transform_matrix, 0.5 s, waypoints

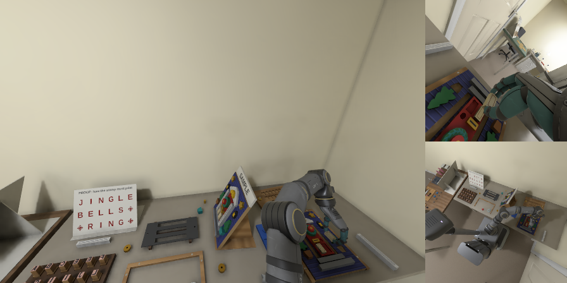R 309 -365 102, -1 1 -100, -100 -4 1, 27, tips 12 20 104, 20 59 105, 6 60 105. Base. Camera 31 142 642, 91 -15 -39, -17 -99 0
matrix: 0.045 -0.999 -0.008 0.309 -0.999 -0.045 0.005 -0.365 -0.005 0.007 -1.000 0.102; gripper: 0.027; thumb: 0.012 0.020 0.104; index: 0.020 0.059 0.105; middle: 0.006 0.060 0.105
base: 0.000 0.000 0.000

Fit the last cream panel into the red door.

matrix: -0.003 -0.996 -0.094 0.308 -0.995 -0.007 0.102 -0.374 -0.102 0.094 -0.990 0.050; gripper: 0.012; thumb: 0.014 0.030 0.102; index: 0.019 0.052 0.104; middle: 0.005 0.055 0.104
